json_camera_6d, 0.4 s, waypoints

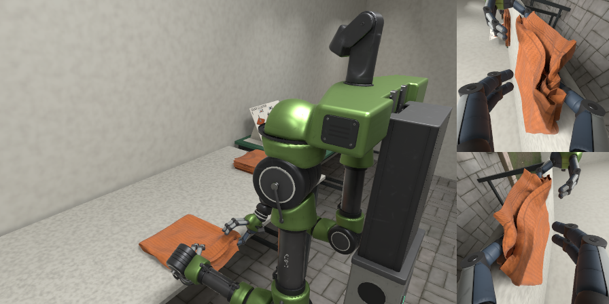R 6 349 1351, -84 45 -29, -27 -83 -48, 61, tips 0 -40 145, 12 39 147, -12 39 147. L -108 395 1221, 16 -1 99, -9 100 2, 62, tips 0 40 145, 12 -39 147, -12 -39 147. Base. Camera 1670, 3 -93 -36
{"right": {"position": [0.006, 0.349, 1.351], "rotation": [0.460, 0.326, -0.826, -0.274, -0.833, -0.482], "gripper": 0.061, "thumb": [0.000, -0.040, 0.145], "index": [0.012, 0.039, 0.147], "middle": [-0.012, 0.039, 0.147]}, "left": {"position": [-0.108, 0.395, 1.221], "rotation": [0.983, 0.092, -0.162, -0.090, 0.996, 0.021], "gripper": 0.062, "thumb": [0.000, 0.040, 0.145], "index": [0.012, -0.039, 0.147], "middle": [-0.012, -0.039, 0.147]}, "base": [0.000, 0.000, 0.000]}

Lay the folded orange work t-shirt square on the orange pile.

{"right": {"position": [0.004, 0.350, 1.359], "rotation": [0.452, 0.216, -0.866, -0.312, -0.871, -0.380], "gripper": 0.049, "thumb": [0.000, -0.036, 0.146], "index": [0.012, 0.035, 0.147], "middle": [-0.012, 0.035, 0.147]}, "left": {"position": [-0.116, 0.397, 1.223], "rotation": [0.978, -0.050, -0.203, 0.048, 0.999, -0.014], "gripper": 0.051, "thumb": [0.000, 0.032, 0.144], "index": [0.012, -0.033, 0.146], "middle": [-0.012, -0.033, 0.146]}, "base": [0.000, 0.000, 0.000]}
